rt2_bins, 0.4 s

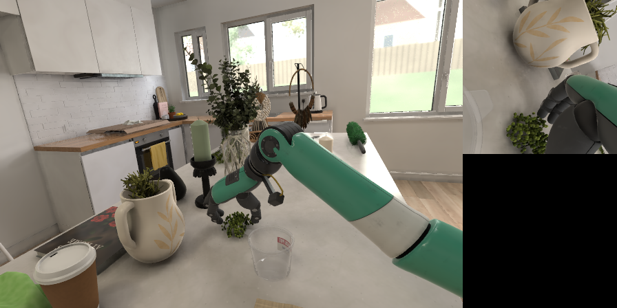R 536 -188 36, 7 -46 -88, 99 16 0, 74, tips 22 12 153, 30 105 154, 6 107 154. Camera 303 341 357, 39 -89 -25, -92 -38 -8

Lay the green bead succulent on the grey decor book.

0 127 127 121 128 128 128 92 128 126 128 128 130 128 128 128 129
